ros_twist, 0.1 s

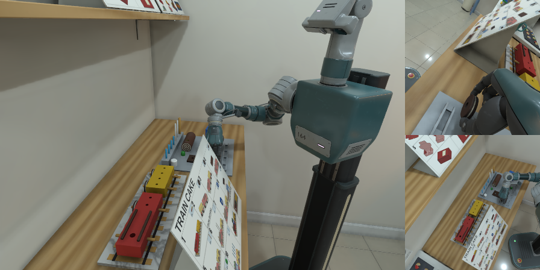R 235 -314 74, -7 8 -99, 55 84 3, 26, tips 15 18 124, 15 73 125, 7 45 63, -10 42 57, -22 42 51. Base. Camera 706 475 615, -40 -81 -43, -90 43 3

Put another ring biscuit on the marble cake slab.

twist: {linear: {x: 0.214, y: 0.060, z: 0.040}, angular: {x: 0.07, y: -0.05, z: -0.02}}
gripper: {position: 0.011}
thumb: {thumb_x: 0.000, thumb_y: 0.000, thumb_z: 0.000}
index: {index_x: 0.000, index_y: 0.000, index_z: 0.000}
middle: {middle_x: 0.000, middle_y: 0.000, middle_z: 0.000}
ring: {ring_x: 0.000, ring_y: 0.000, ring_z: 0.000}
little: {little_x: 0.000, little_y: 0.000, little_z: 0.000}
cmd_vel: {linear: {x: 0.000, y: 0.000}, angular: {z: 0.00}}
